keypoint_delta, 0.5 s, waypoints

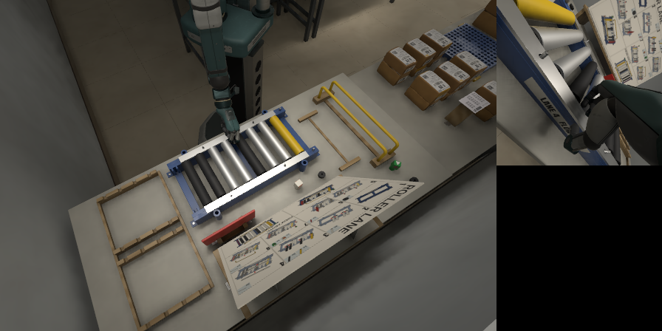R -106 849 544, -27 95 -16, 53 0 -85, 25, tips 16 19 106, 16 74 108, 6 43 73. Base. Camera 902, -3 90 44, 100 3 0

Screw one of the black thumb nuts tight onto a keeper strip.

R500474500503501496498501503t500501500i500500500m500501501 B500500500
